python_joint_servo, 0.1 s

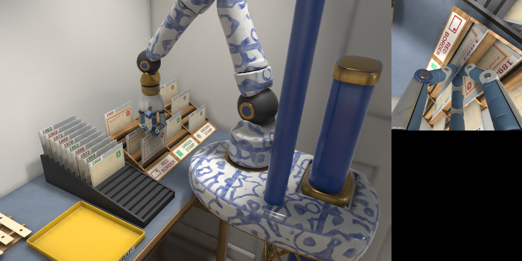R joints 13 19 18 126 -15 37 16, 415 6 155, -1 -5 -100, 100 0 -1, 0, tips 0 -9 147, 6 5 146, -6 5 146. Torso joints 580. Base. Camera -192 815 704, 42 -77 -47, -87 -49 3
arm.servo_j([0.230, 0.331, 0.319, 2.207, -0.255, 0.644, 0.280])
arm.gripper.move(0.000)
arm.move_thumb(0.000, -0.009, 0.147)
arm.move_index(0.006, 0.005, 0.146)
arm.move_middle(-0.006, 0.005, 0.146)
torso.move(0.580)
base.move(0.000, 0.000, 0.000)

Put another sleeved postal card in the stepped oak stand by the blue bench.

arm.servo_j([0.204, 0.337, 0.307, 2.204, -0.280, 0.651, 0.315])
arm.move_thumb(0.000, 0.001, 0.142)
arm.move_index(-0.004, -0.002, 0.140)
arm.move_middle(0.003, -0.002, 0.140)
